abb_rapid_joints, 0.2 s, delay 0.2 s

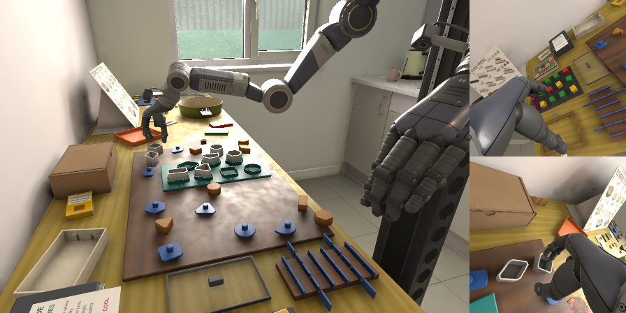R joints 21 47 -4 52 -20 -70 40, 630 -459 947, -1 0 -100, 56 -83 0, 53, tips 15 13 125, 24 80 126, 6 80 126, -10 40 66, -21 39 59. L joints 71 48 -61 123 43 -98 21, 432 286 1099, 0 0 -100, -100 0 0, 96, tips 15 12 123, 21 -106 124, 4 -106 125, -13 -107 122, -28 -104 102. Torso joints 687. Base. Camera 745 477 1278, -36 -84 -41, -92 40 -1
T_ROB_R: MoveAbsJ [21.0,47.4,-4.3,51.7,-20.2,-70.2,40.4], vmax, fine, tool0;
T_ROB_R: g_MoveTo 52.8;
T_ROB_R: Set_thumb [14.7,12.7,124.7];
T_ROB_R: Set_index [23.8,80.5,125.7];
T_ROB_R: Set_middle [6.4,80.5,125.7];
T_ROB_R: Set_ring [-9.7,40.2,66.1];
T_ROB_R: Set_little [-21.1,39.3,59.3];
T_ROB_L: MoveAbsJ [71.1,47.8,-60.8,122.8,43.5,-98.0,21.2], vmax, fine, tool0;
T_ROB_L: g_MoveTo 96.0;
T_ROB_L: Set_thumb [15.0,12.0,123.1];
T_ROB_L: Set_index [21.1,-105.7,124.2];
T_ROB_L: Set_middle [4.0,-106.2,125.3];
T_ROB_L: Set_ring [-12.6,-106.9,121.5];
T_ROB_L: Set_little [-28.2,-104.4,102.2];
Set_torso [687.3];
Set_base [0.0,0.0,0.0];

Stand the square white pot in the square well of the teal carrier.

T_ROB_R: MoveAbsJ [25.8,48.5,-3.5,46.3,-13.6,-61.2,27.3], vmax, fine, tool0;
T_ROB_R: g_MoveTo 52.9;
T_ROB_R: Set_thumb [14.7,12.6,124.7];
T_ROB_R: Set_index [23.7,80.7,125.7];
T_ROB_R: Set_middle [6.4,80.5,125.6];
T_ROB_R: Set_ring [-9.8,40.1,65.8];
T_ROB_R: Set_little [-20.8,39.3,59.4];
